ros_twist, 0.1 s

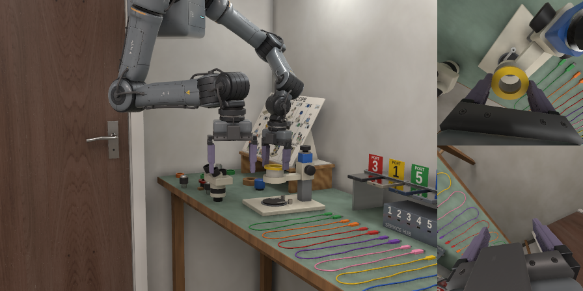R 269 -380 248, 0 0 -100, -96 -27 0, 94. L 330 142 156, -3 -1 -100, 88 -48 -2, 73. Base. Camera 511 -1732 528, -20 97 -16, 98 20 0

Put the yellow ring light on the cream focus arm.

right_twist: {linear: {x: 0.000, y: 0.000, z: 0.000}, angular: {x: 0.00, y: 0.00, z: 0.00}}
right_gripper: {position: 0.094}
left_twist: {linear: {x: -0.007, y: -0.002, z: -0.024}, angular: {x: 0.00, y: 0.00, z: 0.00}}
left_gripper: {position: 0.064}
cmd_vel: {linear: {x: 0.000, y: 0.000}, angular: {z: 0.00}}
